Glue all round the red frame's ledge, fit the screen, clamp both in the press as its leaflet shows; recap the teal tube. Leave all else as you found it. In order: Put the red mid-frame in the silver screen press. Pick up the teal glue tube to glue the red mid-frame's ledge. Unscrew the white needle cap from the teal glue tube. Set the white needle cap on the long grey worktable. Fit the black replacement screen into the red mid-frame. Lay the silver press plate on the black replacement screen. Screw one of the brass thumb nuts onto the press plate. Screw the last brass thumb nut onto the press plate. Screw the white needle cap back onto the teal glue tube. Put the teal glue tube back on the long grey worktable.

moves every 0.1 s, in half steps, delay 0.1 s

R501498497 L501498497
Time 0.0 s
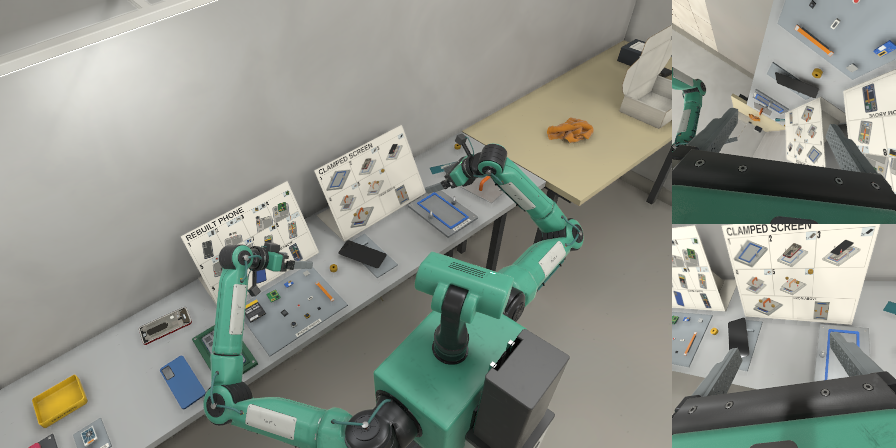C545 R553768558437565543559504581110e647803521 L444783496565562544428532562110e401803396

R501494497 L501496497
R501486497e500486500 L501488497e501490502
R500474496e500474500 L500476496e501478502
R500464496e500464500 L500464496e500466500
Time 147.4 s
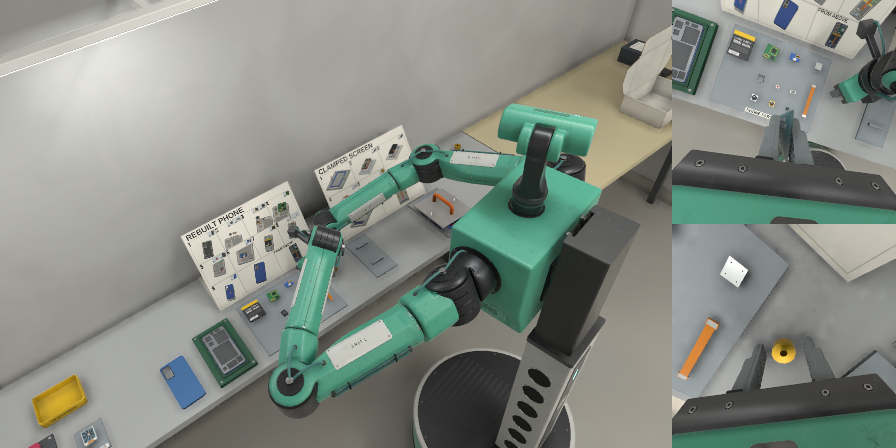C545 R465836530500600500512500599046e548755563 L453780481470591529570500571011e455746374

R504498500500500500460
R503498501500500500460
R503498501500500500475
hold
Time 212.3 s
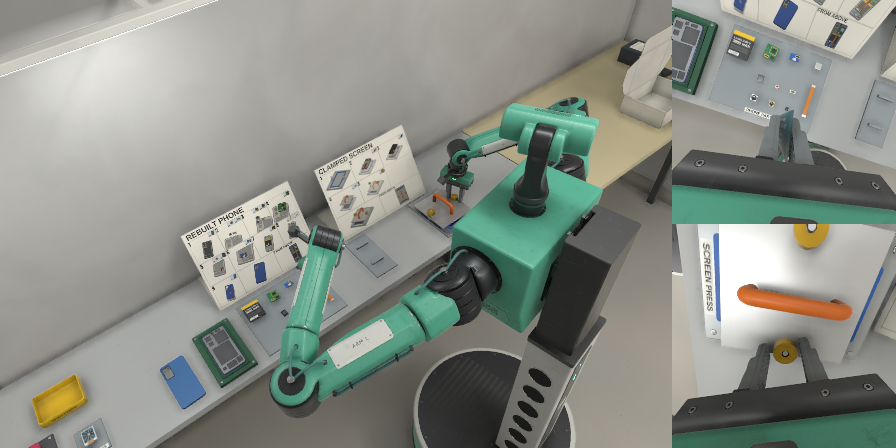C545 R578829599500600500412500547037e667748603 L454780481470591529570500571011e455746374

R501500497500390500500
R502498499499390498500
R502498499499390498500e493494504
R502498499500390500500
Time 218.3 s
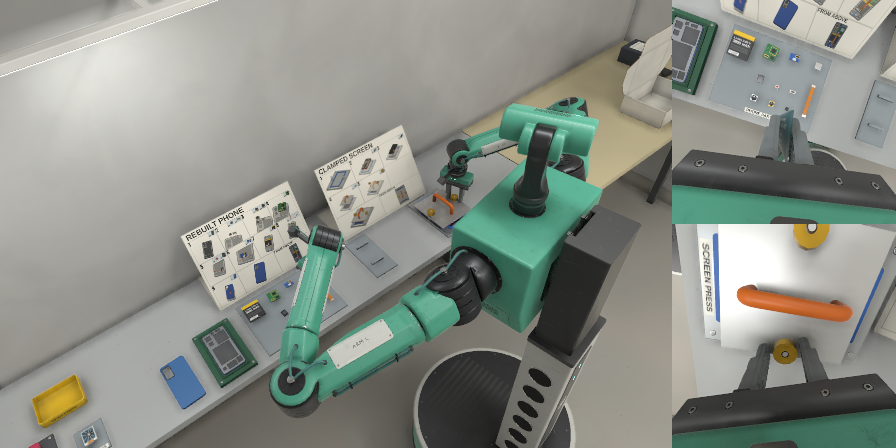C545 R578829599500600500412500547037e667749603 L454780481470591529570500571011e455746374

R500498500500390500500
R499498498500390500500
R502498499500390500500
R502498499500390500500e493488504
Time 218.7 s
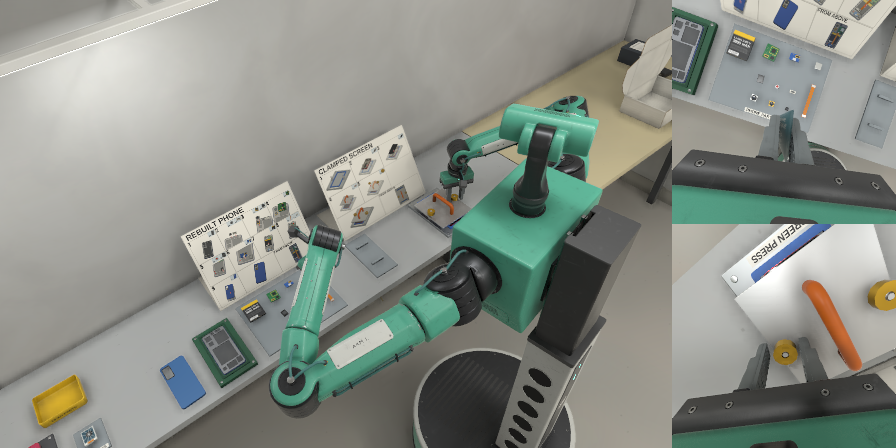C545 R578829599500600500402500478037e667747603 L454780481470591529570500571011e455746374

R502498499500390500500
R502498499500390500500
R502500499499406498463
R502498499500482500500
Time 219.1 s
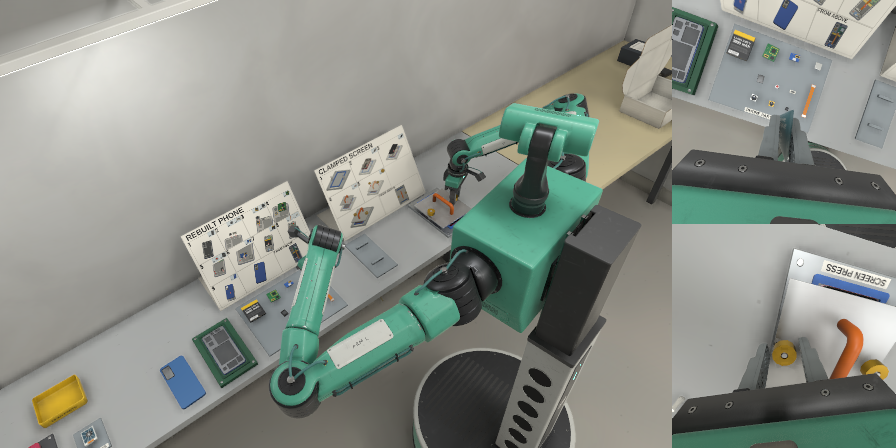C545 R578829599500600500459500409037e667746603 L454780481470591529570500571011e455746374

R501498497500562500500
R501498497500602500500
R502498499502610499500e497500502
R502498499502610499500
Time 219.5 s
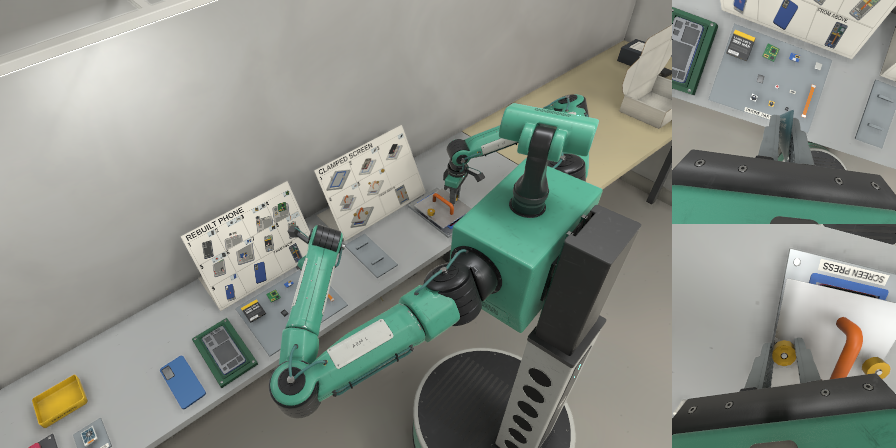C545 R578829599500600500447500415026e667747603 L454780481470591529570500571011e455746374

R502498499502610499500
R503498501502610499500
R503498501502610499500
R503498501502610499500
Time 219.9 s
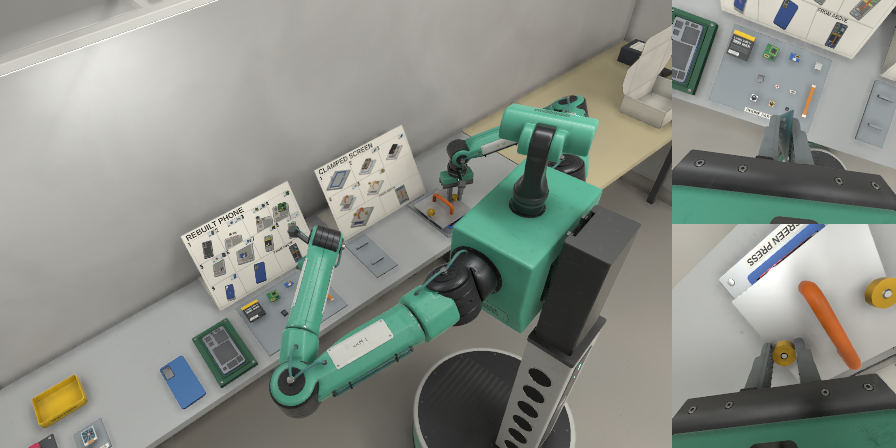C545 R578829599500600500400500491026e667748603 L453780481470591529570500571011e455746374

R504498500502610499500e500502500
R505498502502610499500
R507498501502610499500
R507498501501612497500
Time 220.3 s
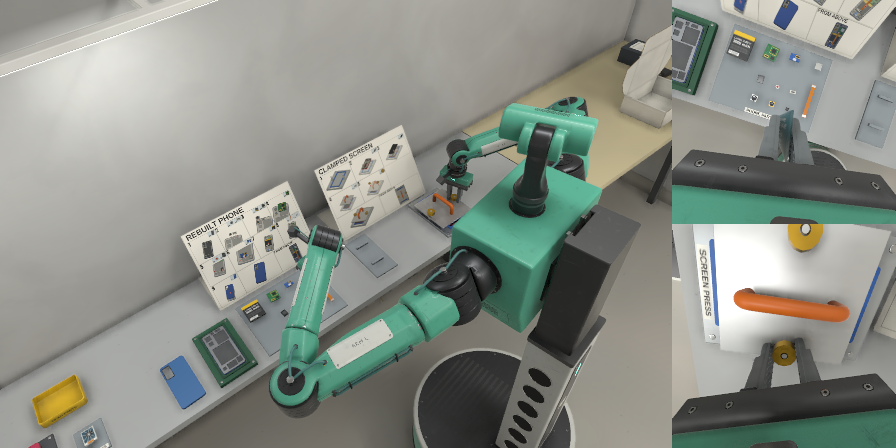C545 R577829599499600500425499567026e667749603 L453780481470591529570500571011e455746374

R506498499501612497500
R508498498501610497500e498502501
R508498498501610497500e497500502
R508498498501610497500e498502501
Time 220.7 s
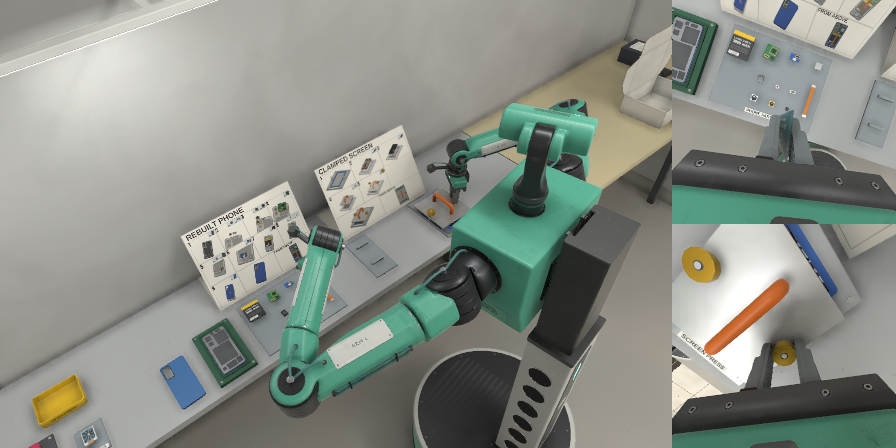C545 R577829599499600500498500600026e668750602 L453780481470591529570500571011e455746374

R507498496499610498500
R509498495499610498500
R509498495499610498500
R508500493499610498500
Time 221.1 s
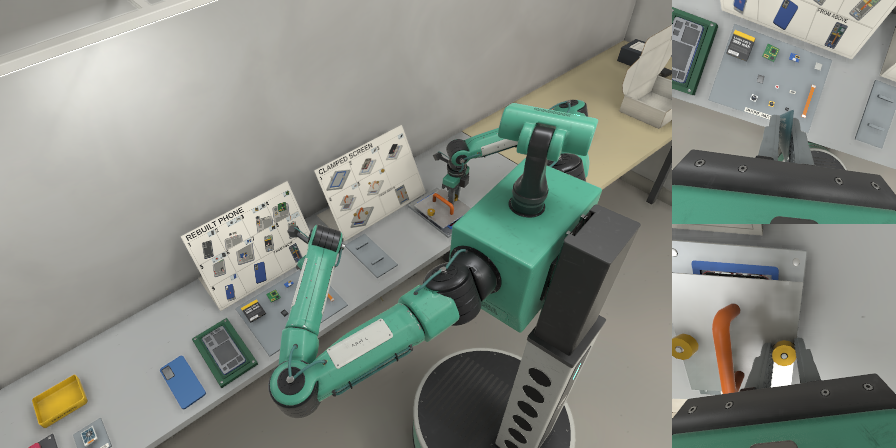C545 R577829599499600501564500576026e668751602 L453780481470591529570500571011e455746374

R506500494499610498500e498504501
R505500493499610498500e497502502
R505500493499610498500
R505500493500608500500
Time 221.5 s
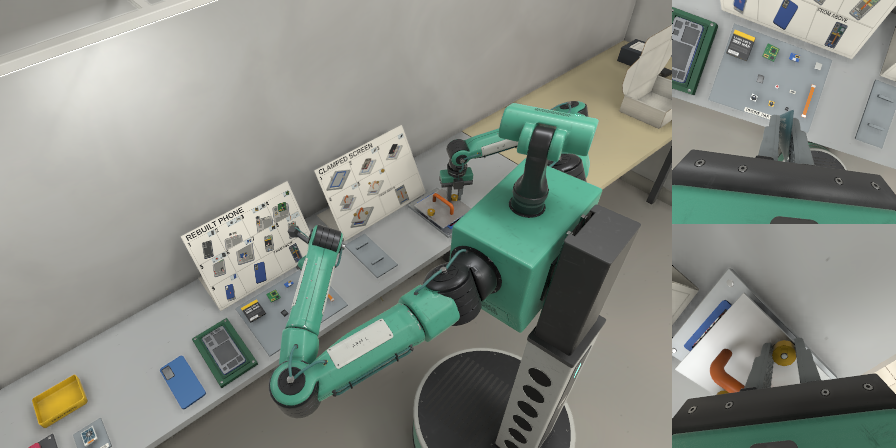C545 R578829600499600501600500505026e668752602 L454780481470591529570500571011e455746374

R503500494500608500500
R503500494500610500500
R503500494500604500500e496504500
R502500495500564500500
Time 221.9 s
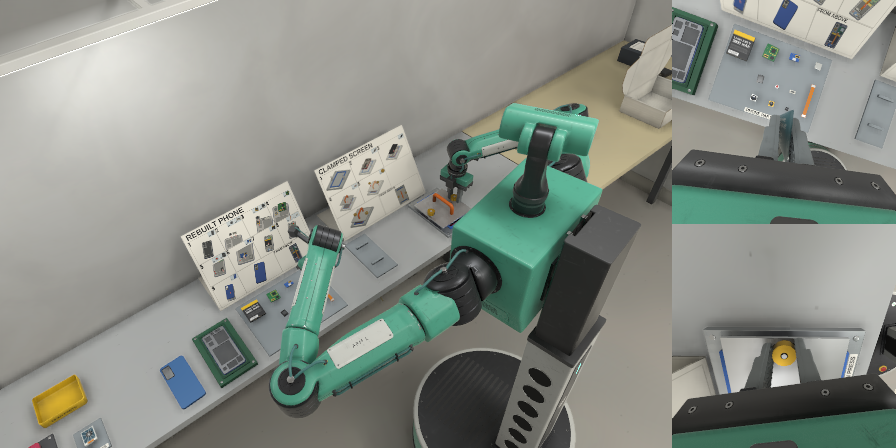C545 R578829599500600501565501424026e669754601 L454780481470591529570500571011e455746374

R502500495500522500500
hold
R502500495500500500500
hold
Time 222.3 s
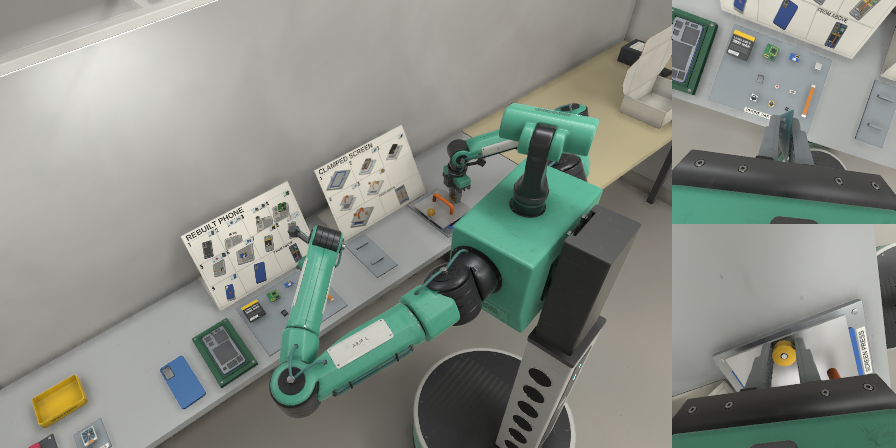C545 R578829599500600501540500408026e669754601 L454780481470591529570500571011e455746374

R502498499
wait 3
R501498497500454500511
R502498495500408500500
R500500496500390500500
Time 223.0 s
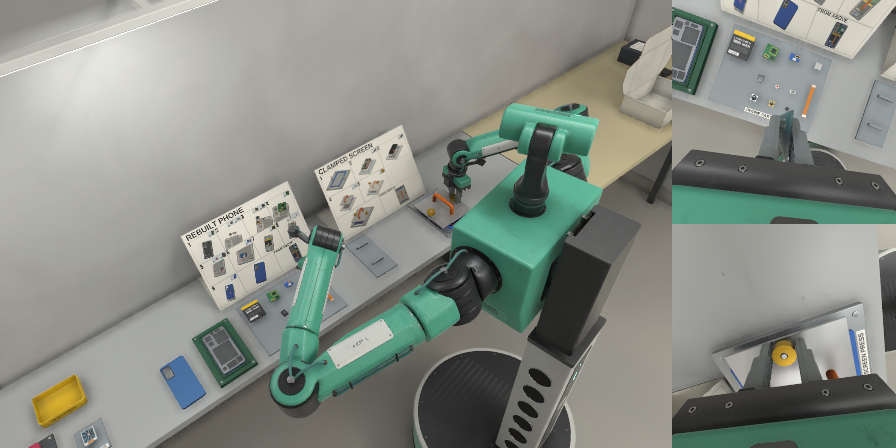C545 R578829599500600500551500414037e669754601 L454780481470591529570500571011e455746374

R501500497500390500500
R502498499500390500500e493490504
R502498499500388500500
R502498499500388500500
